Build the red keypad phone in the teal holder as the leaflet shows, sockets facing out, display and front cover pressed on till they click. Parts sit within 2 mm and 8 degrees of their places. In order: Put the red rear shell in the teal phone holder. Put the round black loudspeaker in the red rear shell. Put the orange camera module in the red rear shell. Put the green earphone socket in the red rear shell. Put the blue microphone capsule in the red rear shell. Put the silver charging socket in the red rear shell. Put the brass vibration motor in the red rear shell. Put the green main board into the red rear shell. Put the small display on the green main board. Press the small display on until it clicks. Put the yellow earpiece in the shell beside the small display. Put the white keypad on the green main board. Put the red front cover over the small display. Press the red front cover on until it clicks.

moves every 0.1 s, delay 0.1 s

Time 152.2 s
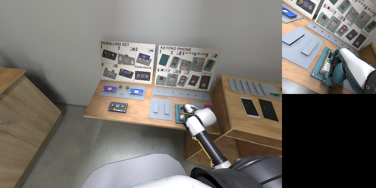C551 R567672338486599503515499599026t517518607i517575608m506544568r490541560l478540555e585623233

R508488502499508500500t498495503i498506503m500500504r500500502
R517491503499518498500t498494504i498506504m500500504r500499503
R527495505499527497500m500500504r500499503l500500502
R534498506499534497500r500500502
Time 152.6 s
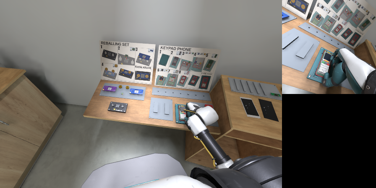C551 R571668339487599504528500596032t516514609i515580611m506544572r490540563l478540557e587622234

R539498507498538497500r500500502
R540499508497541497500
R541499508497541497500r500500501l501499501
R541499508497541497500
